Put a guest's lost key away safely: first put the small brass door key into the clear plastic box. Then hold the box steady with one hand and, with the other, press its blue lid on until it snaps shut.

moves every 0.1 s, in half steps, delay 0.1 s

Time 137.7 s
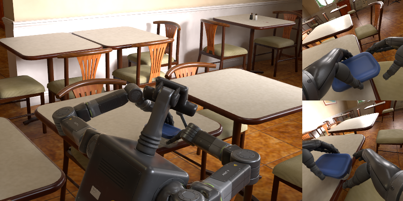C520 R535697666445562556571500570096t515490623i521605624m504604626r487604622l472602603e583667550 L517692686528594481431505428093t516513623i521404625m504404625r488404621l472401605e416671649

R565434456i500499500 L472470557500468500500
R565430462 L470484567502464500500
R565426464 L470494571502464502500
R563426464 L470496571502464500500
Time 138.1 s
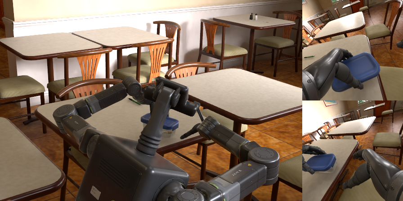C520 R549683657444562556571500571096t515490623i521604624m504604626r487605622l472603603e592658539 L511687699532594488450506414094t516513623i521404625m504404625r488404621l472401605e417669649

R557432468 L470498571502464500500
R549440473 L470498571502464500500
R535458481 L470498571500464502500
R522474487 L470502569500464502500
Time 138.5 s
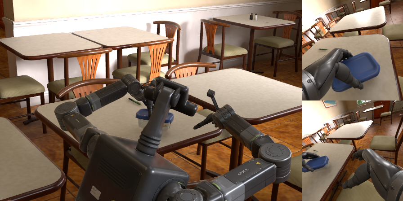C520 R560670651444562555570500571096t515490623i521604624m504604626r487605622l472603603e595652532 L506687714534594496473506404093t516513623i521404625m504404625r488404621l472401605e419665650

R508486492 L472512563502466500500
L476522553502470500500
L485528530502480500500
R500498498 L492526514502490500500
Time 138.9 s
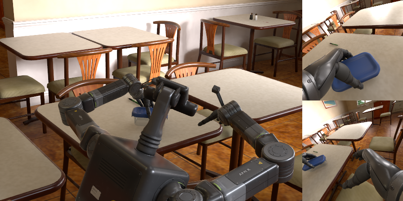C520 R562668650444562555570500571096t515490623i521604624m504604626r487605622l472603603e596652531 L501691727533594504495506400093t516513623i521404625m504404625r488404621l472401605e422661652

L498520500
L500510498500498500500
L500508496500498502500
hold
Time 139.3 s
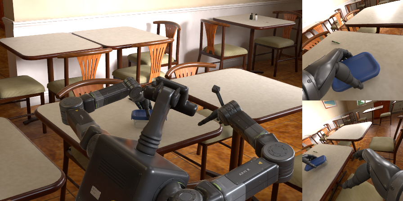C520 R562668650444562555570500571096t515490623i521604624m504604626r487605622l472603603e596652531 L500694728534594506498507400094t516513623i521404625m504404625r488404621l472401605e422661652

hold
L498508496
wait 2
L500496498500500500500
hold
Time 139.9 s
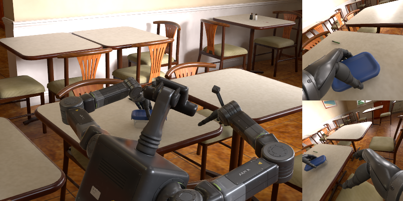C520 R562668650444562555570500571096t515490623i521604624m504604626r487605622l472603603e596652531 L500694728533594506498507400094t516513623i521404625m504404625r488404621l472401605e422661652

hold
hold
Lt499467505i500518501m500512499r500506501
L500496496
hold
